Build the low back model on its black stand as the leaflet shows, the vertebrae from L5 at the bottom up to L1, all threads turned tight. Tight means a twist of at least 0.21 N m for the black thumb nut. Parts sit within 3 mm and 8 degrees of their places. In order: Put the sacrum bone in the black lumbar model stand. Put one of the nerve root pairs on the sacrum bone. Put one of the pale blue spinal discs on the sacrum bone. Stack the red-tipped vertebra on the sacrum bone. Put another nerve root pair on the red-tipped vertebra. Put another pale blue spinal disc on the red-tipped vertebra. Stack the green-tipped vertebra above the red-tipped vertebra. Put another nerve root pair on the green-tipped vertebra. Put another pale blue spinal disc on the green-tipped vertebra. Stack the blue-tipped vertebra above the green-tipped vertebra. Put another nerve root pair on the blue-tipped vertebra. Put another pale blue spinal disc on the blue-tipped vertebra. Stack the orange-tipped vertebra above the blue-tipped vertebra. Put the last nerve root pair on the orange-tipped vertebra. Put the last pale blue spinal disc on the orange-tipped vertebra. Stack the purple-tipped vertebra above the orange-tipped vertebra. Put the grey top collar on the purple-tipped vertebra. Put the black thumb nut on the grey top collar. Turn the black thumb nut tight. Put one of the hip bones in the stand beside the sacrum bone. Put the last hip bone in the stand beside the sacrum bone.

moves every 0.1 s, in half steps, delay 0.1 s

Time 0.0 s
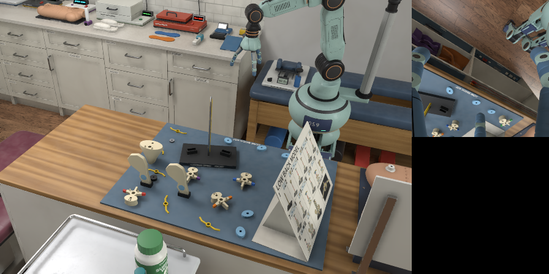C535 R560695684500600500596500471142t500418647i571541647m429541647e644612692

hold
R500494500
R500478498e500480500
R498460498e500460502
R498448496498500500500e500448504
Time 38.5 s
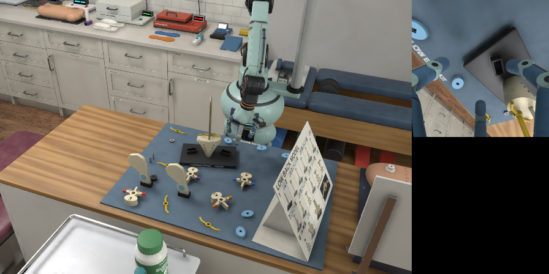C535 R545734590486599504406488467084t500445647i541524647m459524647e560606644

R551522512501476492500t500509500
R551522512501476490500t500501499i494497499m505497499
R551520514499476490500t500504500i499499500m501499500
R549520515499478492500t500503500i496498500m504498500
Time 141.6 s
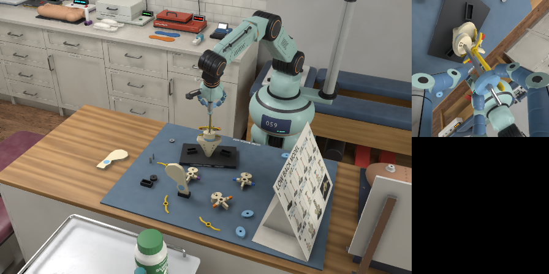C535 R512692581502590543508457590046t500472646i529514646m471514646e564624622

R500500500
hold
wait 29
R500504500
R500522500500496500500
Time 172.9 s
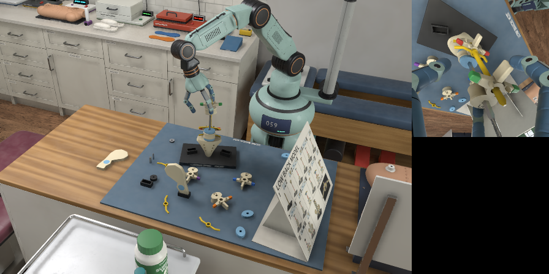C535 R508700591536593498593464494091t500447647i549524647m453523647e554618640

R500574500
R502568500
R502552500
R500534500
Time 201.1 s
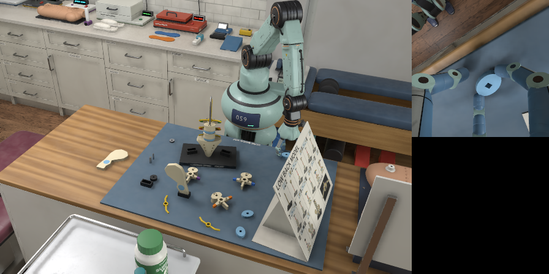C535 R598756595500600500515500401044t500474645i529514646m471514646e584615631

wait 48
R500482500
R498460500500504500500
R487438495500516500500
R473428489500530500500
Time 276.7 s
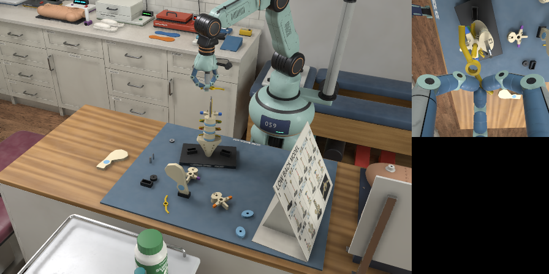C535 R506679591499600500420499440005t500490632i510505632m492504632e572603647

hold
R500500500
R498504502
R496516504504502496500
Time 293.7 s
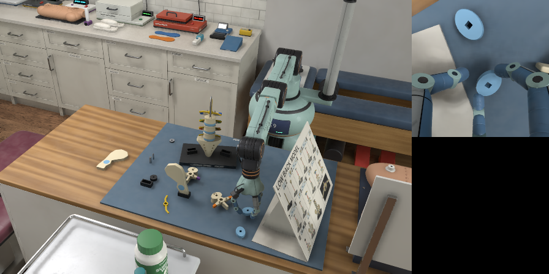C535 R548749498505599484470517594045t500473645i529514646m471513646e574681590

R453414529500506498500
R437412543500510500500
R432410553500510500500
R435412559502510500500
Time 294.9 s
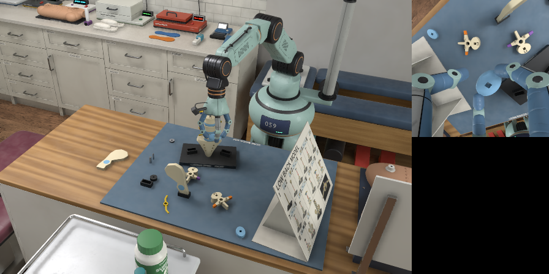C535 R515695538501598482491518598045t500473645i529514646m471513646e565626618

R487432603502510500500
R493436606502510500500
R500440609502512500500
R508446610502512498500
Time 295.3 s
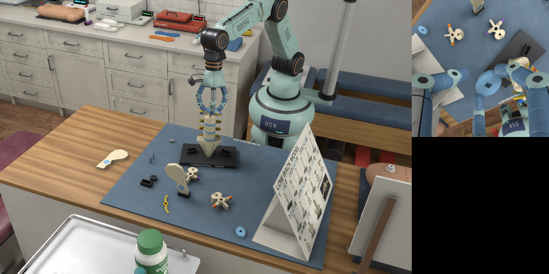C535 R513680561500598482499518598045t500473645i529514646m471513646e570610635

R514454608502510498500
R517468600502510500500
R515496570
R510520535502504500500
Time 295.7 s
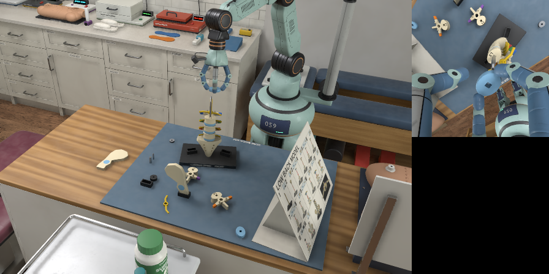C535 R516672584498598482507518598045t500473645i529514646m471513646e580599651

R503522510
R500508502502500498500
hold
R500500500
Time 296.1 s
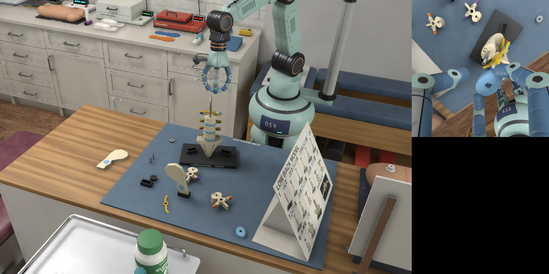C535 R517675586499598483508517598045t500473645i529514646m471513646e582597654

hold
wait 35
R498500498
R489504487504496500500
R482508478506490503500
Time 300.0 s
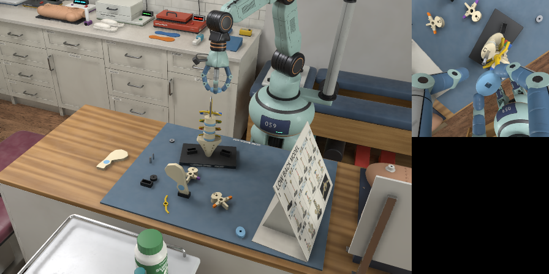C535 R517675586499598483508517598045t500473645i529514646m471513646e581598654

R480512476506490503500
R484516480504492500500
R491518489502496500500
R496514496
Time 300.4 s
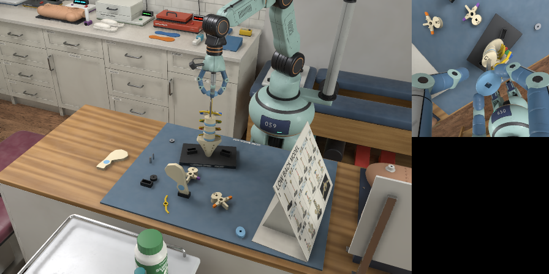C535 R513678582499599487501513599045t500473645i529514646m471513646e576601648

R502508500
hold
R500500500
hold
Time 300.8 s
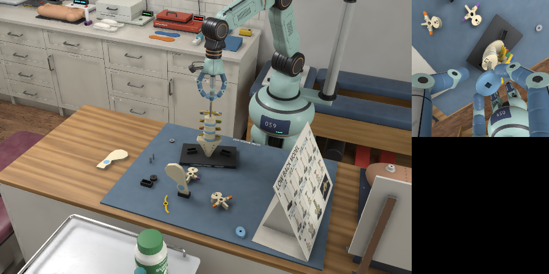C535 R513680581499599487501513599045t500473645i529514646m471513646e576601648

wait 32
R500502500
R500514500
R500528500502500500500
R500538500
R500540500
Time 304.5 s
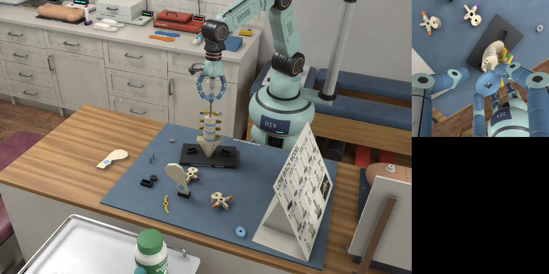C535 R513683581498599487501513599045t500473645i529514646m471513646e575602647

R500546502
R500554502
R500556500
R498550500
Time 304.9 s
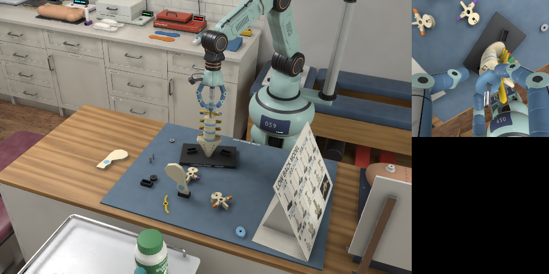C535 R513693582499599488501512599045t500473645i529514646m471513646e574603645

R500538500
R500526500
R500514500
hold
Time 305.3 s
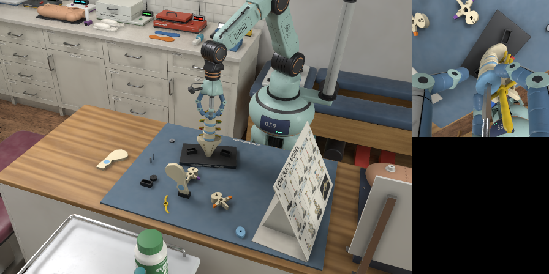C535 R513702581499599488501512599045t500473645i529514646m471513646e572605643

Rt500497500i496501499m504501499
Rt500491501i501504500m498504500
Rt500488502i505506501m495507501
Ri505506501m495507501
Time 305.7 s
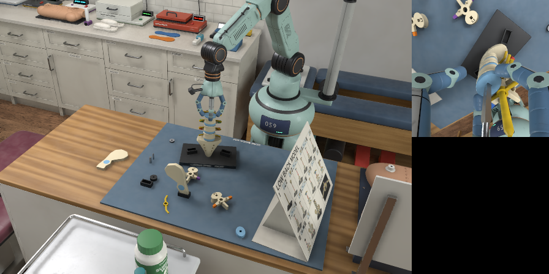C535 R512702581498599488501512599051t500467645i530515646m470515646e572605643

Ri505504501m496504501
Ri502501500
Rm499500500
hold
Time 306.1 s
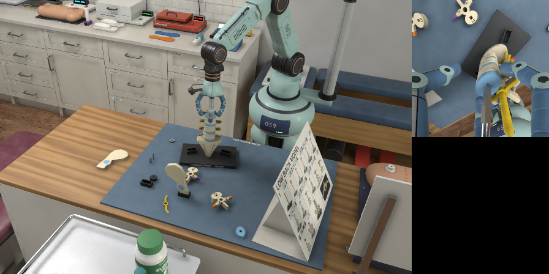C535 R512703581498599488501512599063t500461647i534520647m466520647e572605643

hold
R502476502
R502456496500494500500
R507468469502476502500
R513498437506454505500t500505500i496498500m504498500
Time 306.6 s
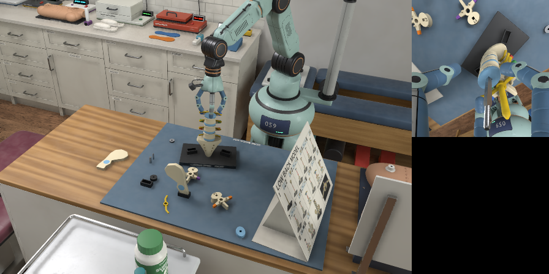C535 R513697581498599488497512599063t500461647i534520647m466520647e573604644

R520528410506438505500
R525550396506430505500t500505500i496498500m504497500
R526560394506430505500m502499500
R521564396504430504500t500505499i494496499m506496499
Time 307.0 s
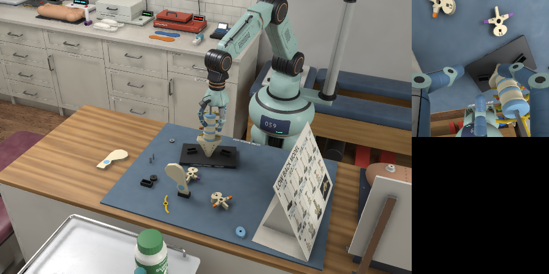C535 R517703561500600492452507587054t500466647i531518647m469518646e569611632

R513568397502428504500t500502500i498499500m502499500
R507574398502430504500t500499500
R501580401504430502500
R494586409504430502500
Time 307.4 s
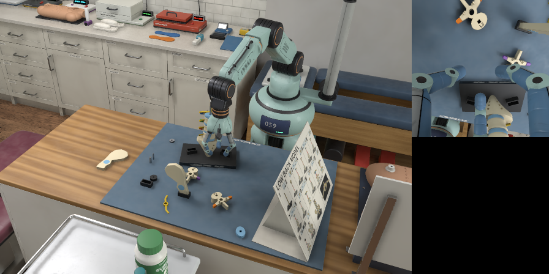C535 R520718539501600496414503551049t500468647i528516646m472516646e565629614

R492594421502430502500
R495598433502430502500
R501584454502444502500
R503564472502460502500
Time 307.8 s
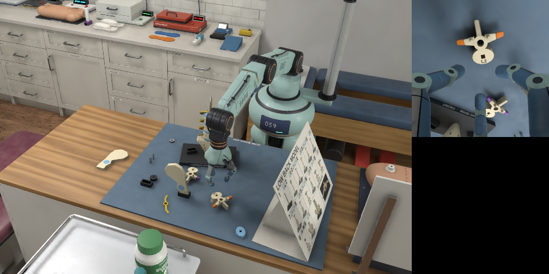C535 R519738523501600500400501502050t500467647i528516646m472516646e561660599

R501532488500480502500
R500512496
hold
R500500500500500500500
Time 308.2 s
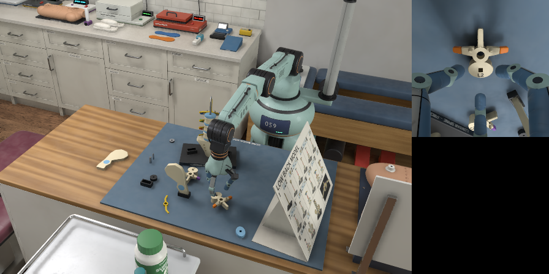C535 R519744521500600500401500489050t500467647i528516646m472516646e561673596

hold
hold
R500516498
R500532496
R500540496
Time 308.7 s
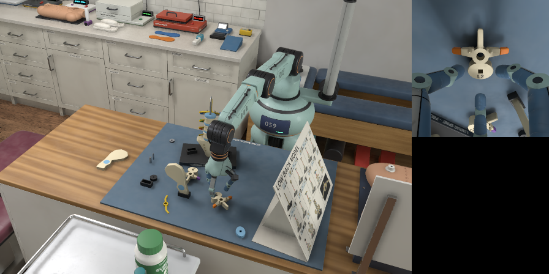C535 R519747521500600501401500489050t500467647i528516646m472516646e561674596

R498534496498498500500
R498530498
R500526500
R500516500
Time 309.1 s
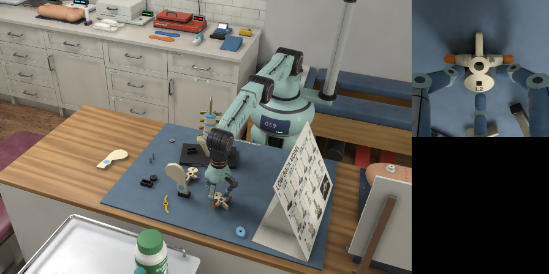C535 R519754520500600500401500488050t500467647i528516646m472516646e561680596

hold
hold
Rt500506500i495497500m505497500
Rt500512500i490494500m510494500
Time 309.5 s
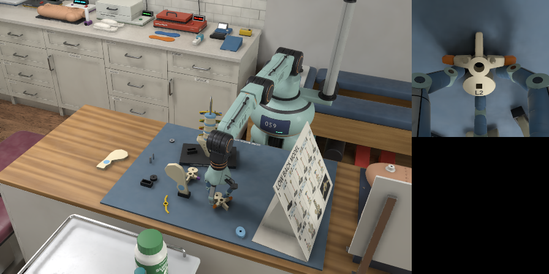C535 R519755520500600500401500488050t500467647i528516646m472516646e561681596

Rt500512500i490494500m510494500
Rt500503499i496497499m504498499
Rt500506497i492495496m509495496
Rt500510495i487492493m514492493
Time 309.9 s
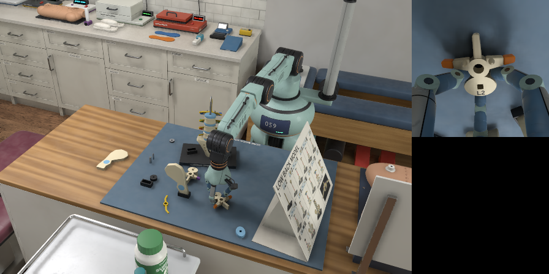C535 R519755520500600500401500488035t500475647i522512647m478513647e561681596

hold
Ri487494494
hold
hold
R500480500
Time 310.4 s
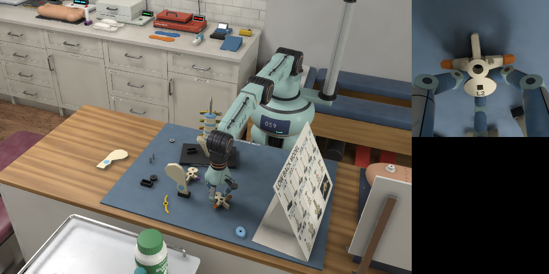C535 R519755520500600500401500488033t500476646i521512646m479512646e561681596

R500458500
R495436506500490500500
R489422513500474500500
R481408524500452500500
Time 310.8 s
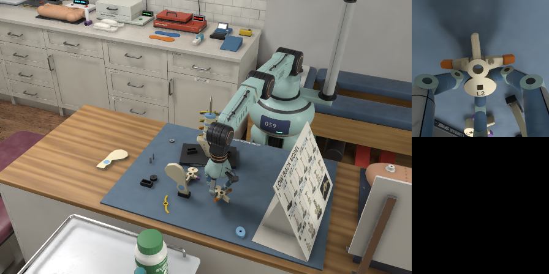C535 R518745521500600500402500482033t500476646i521512646m479512646e561675596

R476404536500434500500
R473404541502426500500
R477406546502424500500
R481410550502424500500
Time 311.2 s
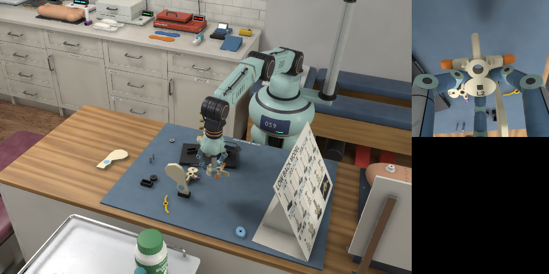C535 R513724528500600500422500438033t500476646i521512646m479512646e559657601

R482408554500424500500
R488412555500426500500
R492412559502424500500
R497414562502424500500
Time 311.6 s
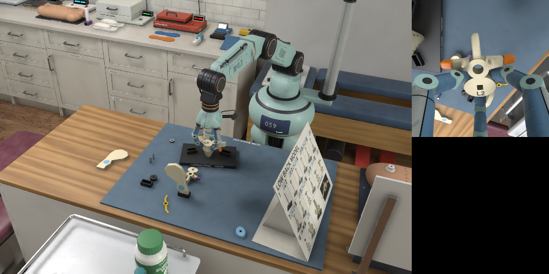C535 R510705540500600499467499405033t500476646i521512646m479512646e560639610

R499418566502424500500
R503422569502424498500i487495495m513492494
R506424571502424498500
R510426572500424500500
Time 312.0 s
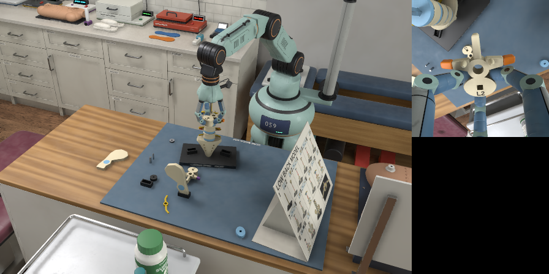C535 R510687554500600500524500403033t500476646i521512646m478512646e563623621

R514432572500424500500
R516440572502428500500
R517454564502436500500
R513486546502454500500
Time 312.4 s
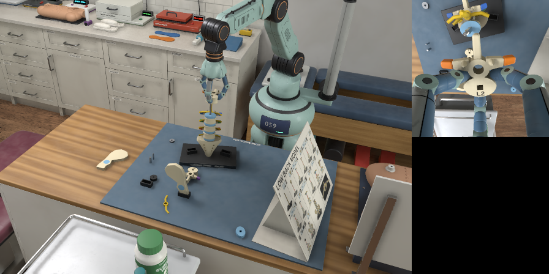C535 R513673570500600499571500430033t500476646i521512646m478512646e570610634

R509514525502474500500
R503518508
R500506502500496498500
hold
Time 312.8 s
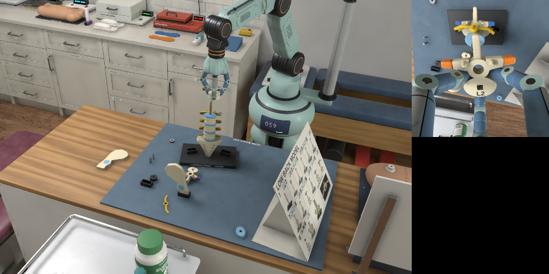C535 R515675575500600500583500444033t500476646i521512646m478512646e573606640

R500500500
R500500502502502500500
R496502520502506500500
R490506537502510500500
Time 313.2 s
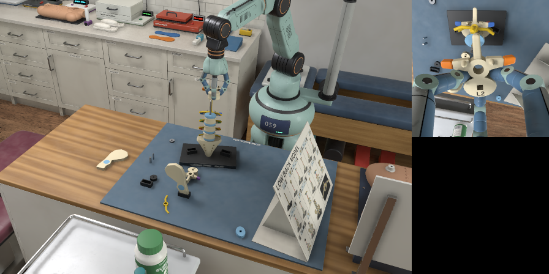C535 R515675576501600500582500443033t500476646i521512646m478512646e573606639

R489510545502512500500
R490514541502510500500
R493518525502506498500
R497520508
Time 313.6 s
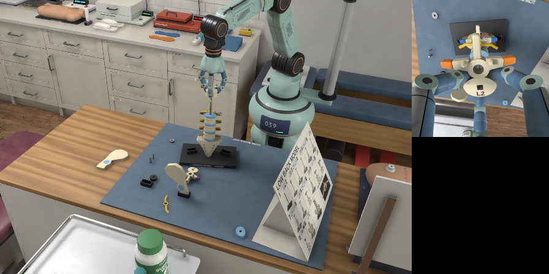C535 R513677585501600501578500437033t500476646i521512646m478512646e574604644

R500512500502500500500
hold
hold
R500500500
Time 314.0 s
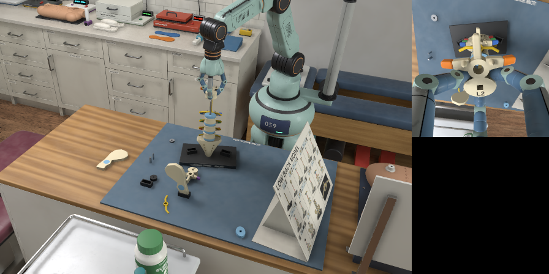C535 R513679585501600502578501437033t500476646i521512646m478512646e573604644

R500504500
R500518500m514493493
R500532500500498500500
R500542500
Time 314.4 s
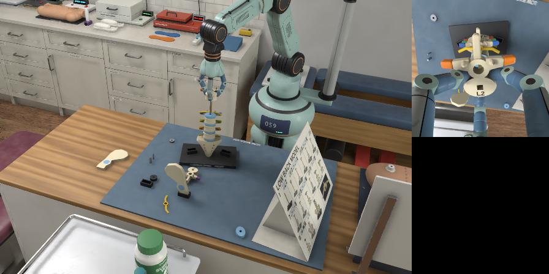C535 R513682585501600502578501437033t500476646i521512646m478512646e573604643

R502548500498498500500
R502554500
R500558500
R500548500
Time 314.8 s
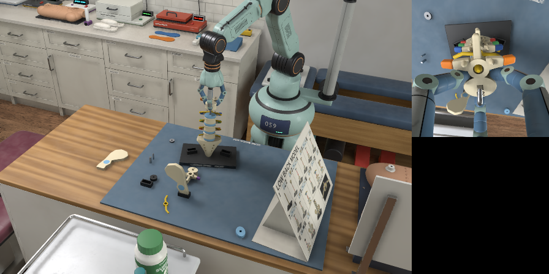C535 R513693585501600502579500438033t500476646i521512646m478512646e572605642

R500534500
R500514500
R500504500t500507497i491496496m511494495
Rt500502500i497498499m504498499
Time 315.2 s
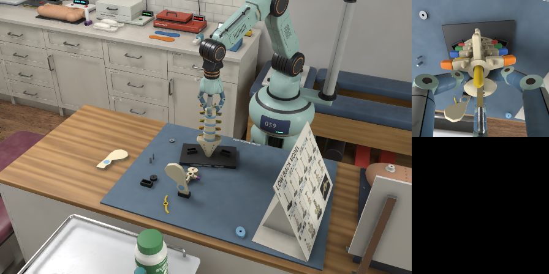C535 R513699585501600502579500438033t500476646i521512646m478512646e570606641

Rt500499500i501500500m499500500
Rt500496500i503501500m497501500
Rt500495500i504503500m496502500
Rt500494500i505503500m496503500
hold
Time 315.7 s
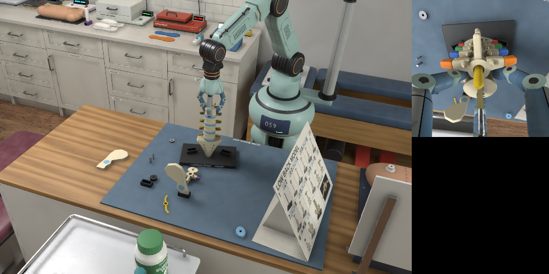C535 R513699585501600502579500438041t500471646i524514646m475514646e570606641

hold
hold
hold
R500480500
R498460498m501500500
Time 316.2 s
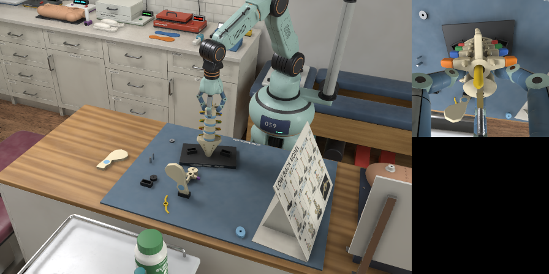C535 R513699585501600502579500438047t500469646i527516646m473516646e570606641

R498450496t500503500i495497499m505497499
R498456496t500507498i491495497m509495497
R498474498t500499501i501500501m499500501
Rt500497501m496502501
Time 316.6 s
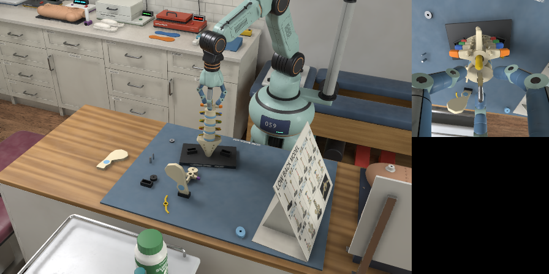C535 R512690584501600501579500438039t500472646i523513645m477514645e572605642

hold
hold
Rt500499500i501501500
Rt500492503i507504502m493504503
Rt500480504i521512504m482510504
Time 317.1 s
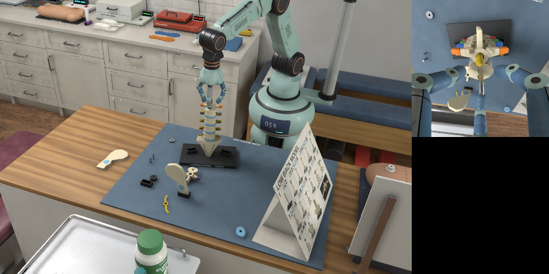C535 R512689584501600502579500438047t500469646i527515647m473515646e572605642

Rt500462502i530518502m467519502
Rt500462498i536521497m467519498
Rt500472496m477514497
Rm485509496
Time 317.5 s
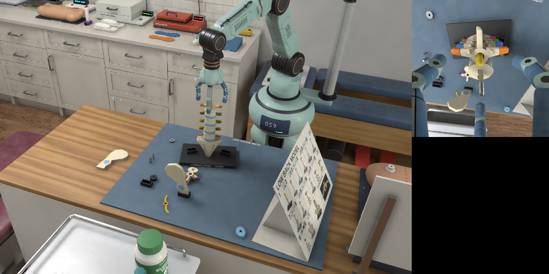C535 R512689584501600502579500438116t500432650i557533650m444532650e572605642

Rt500494498
Rm496502499
Rt500497500
Rt500499500
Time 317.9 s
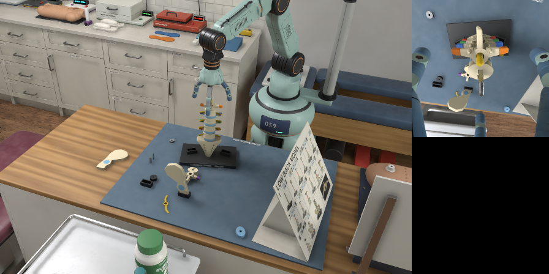C535 R512689584501600502579500438142t500419647i570540647m429541646e572605642

R498500496500502500500t500506500i495497500m505497500
R492502483492510497500t500513500i489494500m510494500
R482506466485522492500t500512500i490494500m510494500
R468508446475538487500t500509500i490495500m509495500
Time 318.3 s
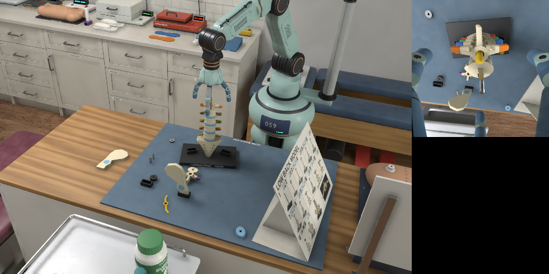C535 R512689583502600499577498436135t500424647i565537647m435538647e571606642

R457510431467548484500t500506500i490494500m509495500
R456512423464554480500t500505500i496498500m509495500
R458512419462556478500t500505500i496498500m503498500
R463514416462556478500t500507500i497498500m503498500
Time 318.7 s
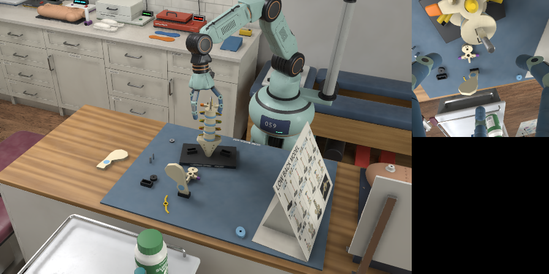C535 R504691568509597476550475417110t500435647i553531647m446531647e562612638

R469518416462558476500t500499500i494496500m504498500
R481526417465560474500t500501500i499499500m502499500
R492534425469560472500t500499500i499500500
R499540436473560473500t500506500i494497500m506496500
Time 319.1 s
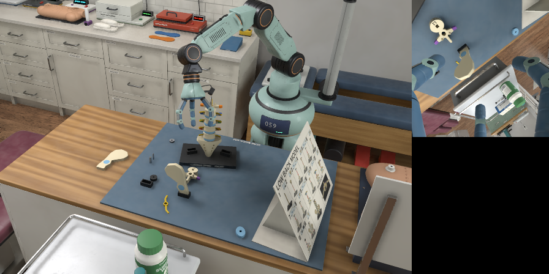C535 R497695549509585448505448415103t500438647i549528647m450529647e556618634

R502542446477558473500t500503500i501501500m499500500
R502536464482548478500i502501500
R500528478490534485500m497502500
R499516492495518491500
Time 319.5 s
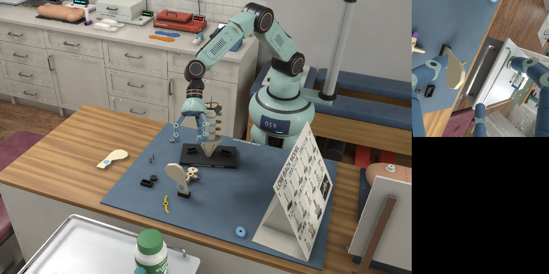C535 R497703537500574433462438431099t500442647i549529647m450528647e556620631

R500506498
hold
hold
B500499500
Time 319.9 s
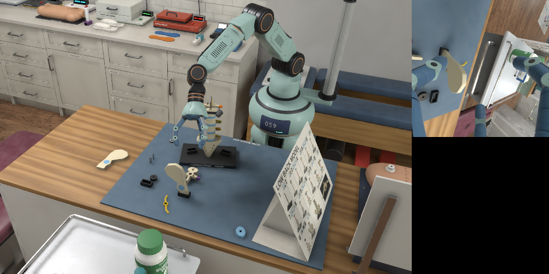C535 R497705536497573432454438436101t500441647i550529647m450529647e556620631

B499495500
B498487500
B497479500
B496473500
